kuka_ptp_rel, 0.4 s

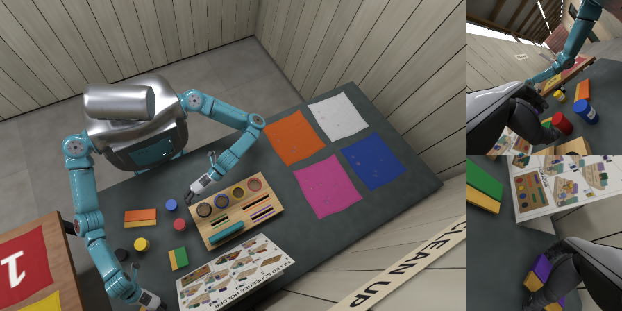R joints 70 21 -31 59 42 -65 -28, 735 -251 814, 17 -19 -97, 80 59 2, 83, tips 15 -4 124, 21 94 125, 4 95 125. L joints 66 50 -45 125 92 -54 -13, 452 70 958, 10 -41 -91, -24 88 -42, 44, tips 15 -17 125, 21 -76 126, 4 -76 125. Torso joints 195. Base. Camera 761 25 2016, -34 24 -91, 48 88 6

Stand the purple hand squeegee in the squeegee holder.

R: PTP_REL {A1 -0.01, A2 0.03, A3 0.00, A4 0.08, A5 0.00, A6 -0.06, A7 0.04}
R: GRIP(69.4)
R: SET_thumb({thumb_x 0.8, thumb_y 4.0, thumb_z -0.2})
R: SET_index({index_x -0.1, index_y -7.7, index_z -0.1})
R: SET_middle({middle_x 0.1, middle_y -6.4, middle_z 0.0})
L: GRIP(44.5)
